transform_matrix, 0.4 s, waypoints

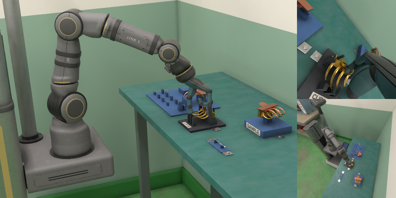R 447 -180 850, -13 -10 -99, 97 -24 -10, 26, tips 13 13 104, 12 66 106, 5 36 62. Base. Camera -163 -1524 1399, 30 90 -32, 94 -33 -5
matrix: 0.224 0.966 -0.129 0.447 0.966 -0.237 -0.101 -0.180 -0.128 -0.102 -0.987 0.850; gripper: 0.026; thumb: 0.013 0.013 0.104; index: 0.012 0.066 0.106; middle: 0.005 0.036 0.062
base: 0.000 0.000 0.000

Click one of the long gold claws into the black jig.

matrix: 0.200 0.969 -0.143 0.444 0.972 -0.214 -0.092 -0.177 -0.120 -0.121 -0.985 0.843; thumb: 0.013 0.014 0.104; index: 0.013 0.065 0.106
